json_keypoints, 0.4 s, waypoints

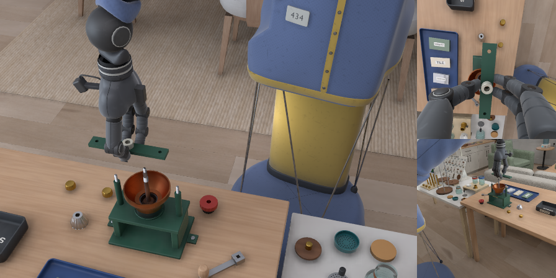R 732 -226 248, 0 1 -100, -99 -17 0, 20, tips 0 -21 176, 15 21 178, -15 21 178. Camera 1332 227 925, -68 -31 -67, -41 91 0
{"arm": {"points": [731.7, -226.8, 367.9, 751.5, -222.7, 247.9, 711.8, -229.6, 247.9], "thumb": [0.0, -21.4, 175.9], "index": [15.2, 21.5, 177.7], "middle": [-15.2, 21.3, 177.7]}}

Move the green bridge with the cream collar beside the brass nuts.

{"arm": {"points": [710.1, -329.0, 340.8, 722.4, -326.5, 220.7, 697.4, -330.9, 220.8], "thumb": [0.0, -3.1, 168.4], "index": [15.2, 8.0, 173.2], "middle": [-15.2, 7.1, 172.5]}}
